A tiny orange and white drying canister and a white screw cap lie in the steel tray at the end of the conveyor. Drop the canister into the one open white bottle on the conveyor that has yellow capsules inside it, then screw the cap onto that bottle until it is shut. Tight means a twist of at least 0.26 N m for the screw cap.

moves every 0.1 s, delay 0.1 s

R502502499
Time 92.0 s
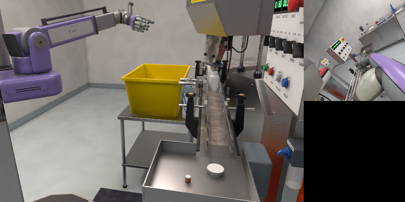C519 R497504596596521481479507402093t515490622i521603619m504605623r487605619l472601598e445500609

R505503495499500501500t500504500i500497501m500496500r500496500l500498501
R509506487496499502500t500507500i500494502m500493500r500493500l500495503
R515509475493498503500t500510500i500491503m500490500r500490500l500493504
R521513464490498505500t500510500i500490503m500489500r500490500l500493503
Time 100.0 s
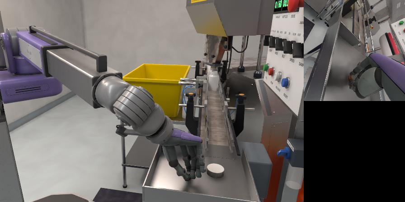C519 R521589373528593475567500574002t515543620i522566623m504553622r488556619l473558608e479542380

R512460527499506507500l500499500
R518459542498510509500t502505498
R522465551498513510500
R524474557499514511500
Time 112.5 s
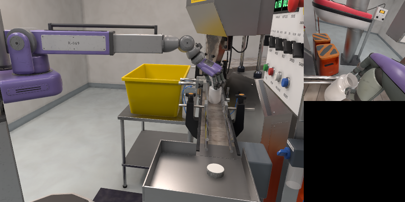C519 R572570515524593529580498440027t515523622i521568623m504563622r488560619l472562608e515527511

hold
hold
hold
hold
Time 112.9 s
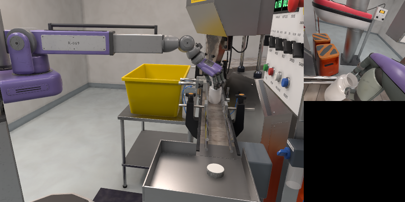C519 R572570515524593529580498440027t516523622i521568623m504563622r488560619l472562608e515527511

hold
hold
hold
hold
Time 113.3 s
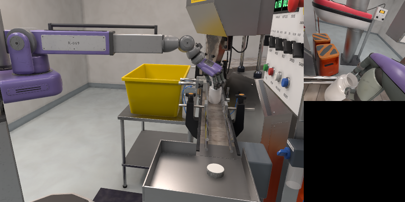C519 R572570515524593529580498440027t516523622i521568623m504563622r488560619l472562608e515527511

R502502501499500500500m501499500
R503501505495500501500
R503500509490501502500
R504500512487501502500
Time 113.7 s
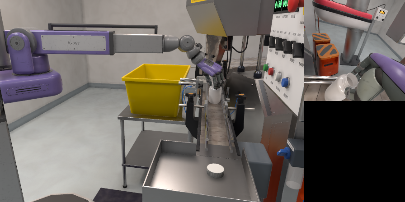C519 R572569515523593527580497440028t516523622i521568623m504564622r488560619l472562608e516527512

R504501513487500502500
R504501513487500503500
R504502514486500503500
R504502513486500503500
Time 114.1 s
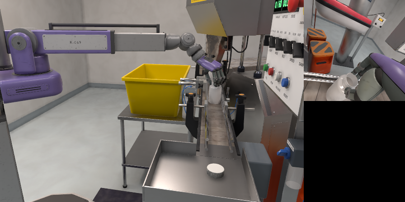C519 R573569520520597510580490441028t516523622i520568623m505564622r488560619l472562608e518526523

R503503513488500502500
R503503511490500502500
R503503508492500502500
hold
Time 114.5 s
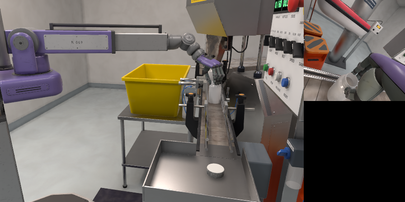C519 R574569525517598491581481444028t516523622i520568623m505564622r488560619l472562608e521527535

R502503502
R502503500500500500500
Rt501516496
hold
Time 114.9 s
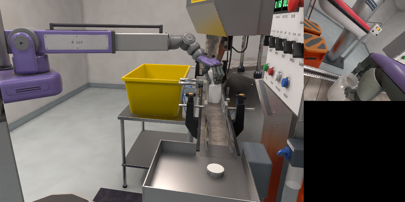C519 R574569525516598489581481444028t516523622i520568623m505564622r488560619l472562608e521527536

hold
hold
hold
hold
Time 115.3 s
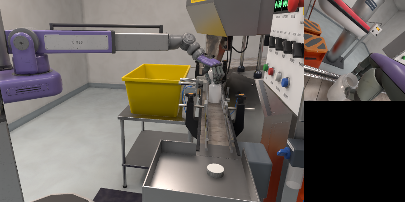C519 R574569526516598489581481444028t516523622i520568623m505564622r488560619l472562608e521527536

hold
hold
hold
hold
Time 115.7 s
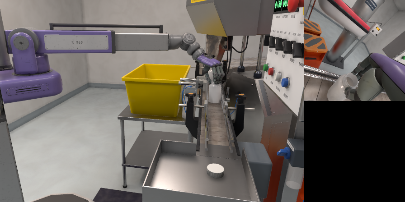C519 R574569525516598489581481444028t516523622i520568623m505564622r488560619l472562608e521527536

hold
R501504497t501512497i500491498m500499500
R500504494t500504499i500497500
R500504494t500499500i500501500m500501500
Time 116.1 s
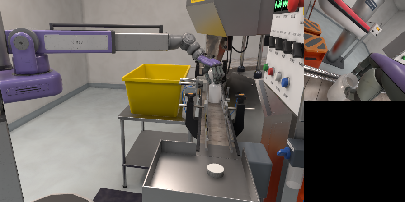C519 R574569525516598489581481444028t516523622i520568623m504564623r488560619l472562608e521527535

R500501495r500501500l500501500
R498491494501499500500t500499500m500501500r500502500l500502500
R492481489503499499500t500499500i500500499m500501500r500502500l500502500
R480478474507499497500t500497500i500504500m500503500r500504500l500504500
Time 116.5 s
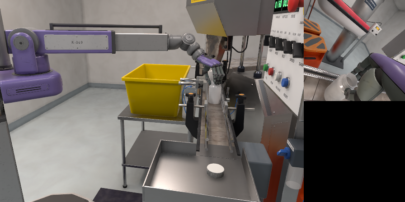C519 R573568523516598489581481444031t515521622i520570624m504565623r488561619l472563608e520526533

R469482458511498495500t500495500i500508500m500509500r500509500l500509500
R467488446513499494500t500493500i500509499m500512500r500510500l500512500
R472493440512501494500t500491500i500509499m500513500r500514500l500514499
R481496436509503495500t500490500i500510499m500512500r500514501l501513498
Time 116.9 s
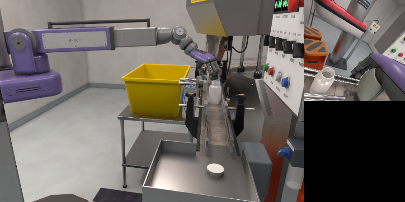C519 R562560508522597503581483444043t515517622i520576624m504574623r488569619l472572608e506519515

R488498433506505496500t499494500r500514500l500510498
R493500432505505497500l500507498
R494502433504505498500t500501500i501501500
R494504432503505499500t500501500
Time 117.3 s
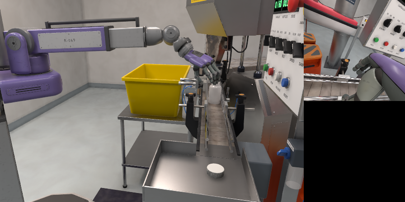C519 R556558482529595512577485438062t515508622i520586623m504585623r487585620l472586605e498519491

R493506433502504500500
R492508434502504501500
R491508432502503501500
R492508434501503502500
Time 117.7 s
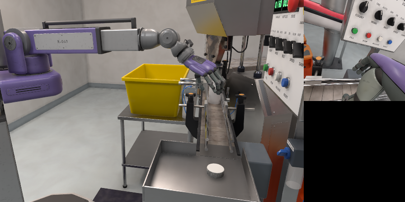C519 R553559454530594515573487433061t515509622i521586623m504585623r487587619l472587605e495520468

R492509434500502503500
R492510434499502504500
R492510434497502506500
R493511434496501508500
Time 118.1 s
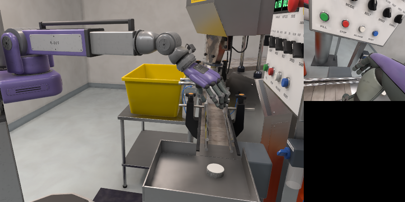C519 R549562427527595515571490431061t515509622i521586623m504585623r487587619l472587605e494521446

R493512435495500509500
R493515435494499511500
R493518437493499512500
R495521446492498512500
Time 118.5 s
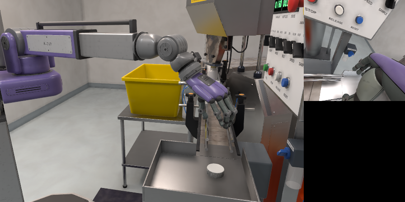C519 R545566401516598509572495431061t515509622i521586623m504585623r487587619l472587605e498522424

R496523456493498511500
R498523473495499507500
R499520486497499504500
R500513495
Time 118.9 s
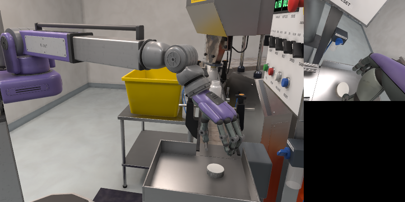C519 R542575382501600501574500433061t515509622i521586623m504585623r487587619l472587605e502527410

hold
hold
hold
R501512501
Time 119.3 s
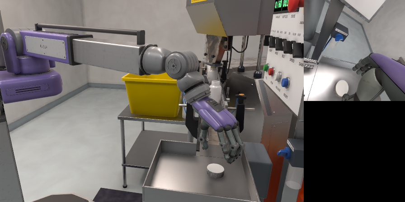C519 R541577381500600500575500434061t515509622i521586623m504585623r487587619l472587605e502530409

R501522502
R501529502
R500530501
R500525500
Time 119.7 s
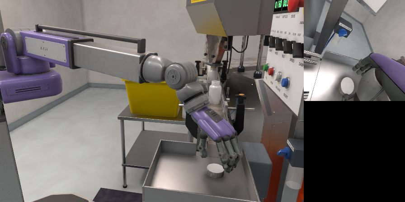C519 R541585382500600500575500434061t515509622i521586623m504585623r487587619l472587605e502535410

R501519500
R501511500
hold
hold
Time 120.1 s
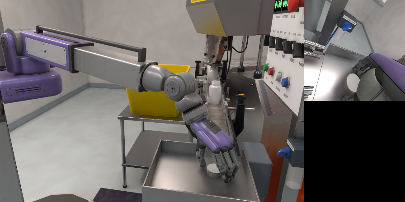C519 R541591382500600500575500434061t515509622i521586623m504585623r487587619l472587605e502542410

hold
Rt500504500i500493500m500497500r500496500l500497501
Rt500505500i500492500m500495500r500495500l500496501
Ri500493500r500495500l500496501
Ri500493500m500495500r500495500l500496501
Rm500495500r500495500l500498500
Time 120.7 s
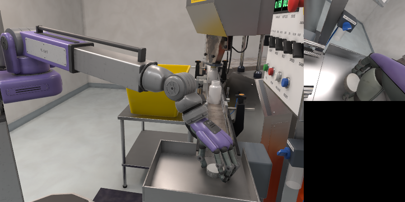C519 R541591382500600500575500434051t515514622i521578623m504581623r488582619l472583606e502542410

Rt500502500i500495500m500495500r500495500l500498500
Rt500503500i500496500m500495500r500495500l500499500
Rt500504500i500496500m500495500r500495500l500498501
Rt500504500m500495500r500495500l500495501
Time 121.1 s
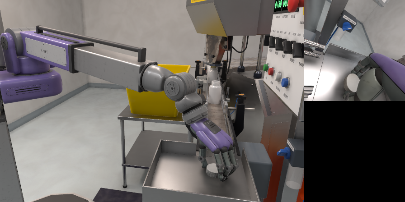C519 R541591382500600500575500434043t515516622i521572623m504575623r488576619l472581606e502542410

Rt500500499i500497500m500495500r500495500l500492501
Ri500502500m500495500r500495500l500498500
Rt500507499i500499500m500499500r500495500l500497501
Rt501520496i499493499m500498499l500495500
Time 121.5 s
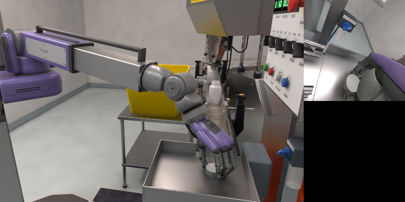C519 R541591382500600500575500434040t515515622i521571623m504570623r488570619l472574607e502542410

Rt502530492i499486497m500495498l500493500
R502496500t502526492i499486497m500492497
R502485501501499502500t502524493i499484497m500489497r500499500
R503470507504496505500t502524493i499483496m500488496r500498500l500498500
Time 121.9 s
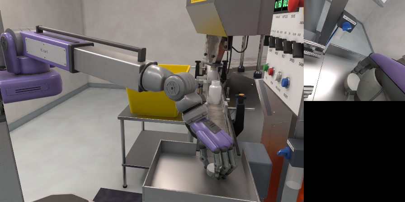C519 R541591382500600500575500434036t515521621i521571623m504572623r488567619l472569607e502541410

R504458517509490510500
R507454529512484513500t502527491i500482496m501488496
R510458540513480513500t502529490
R515466550511478511500
